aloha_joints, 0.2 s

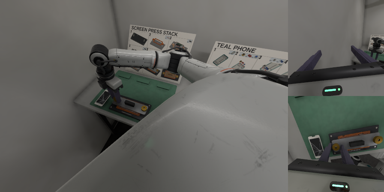R joints 65 33 -68 95 -110 100 139, 479 -162 48, 0 -1 -100, -99 -12 0, 38. L joints 6 44 70 134 -80 89 -4, 361 385 427, 91 -41 -11, -41 -91 0, 128. Torso joints 346. Base. Head -42 52. Camera 125 -50 506, 45 -41 -79, -68 -74 0
[0.104, 0.767, 1.219, 2.342, -1.401, 1.551, -0.064, 1.00, 1.141, 0.584, -1.181, 1.667, -1.922, 1.740, 2.431, 0.30, 0.346, 0.000, 0.000, 0.000, -0.741, 0.914]

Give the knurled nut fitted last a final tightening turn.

[0.104, 0.766, 1.220, 2.342, -1.401, 1.552, -0.064, 1.00, 1.173, 0.639, -1.177, 1.768, -1.914, 1.714, 2.199, 0.47, 0.346, 0.000, 0.000, 0.000, -0.740, 0.914]
